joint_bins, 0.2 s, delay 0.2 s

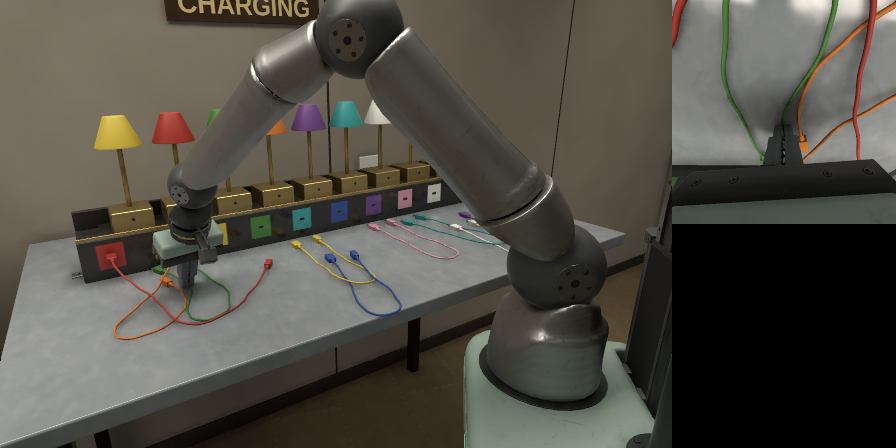R joints -14 36 -23 98 -1 27 33, 653 -84 15, 35 -25 -90, 58 81 0, 2. Torso joints 384. Base. Camera 177 584 377, 24 -92 -32, -97 -25 -3

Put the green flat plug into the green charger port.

112 124 114 140 127 128 149 0 128 128 128 128
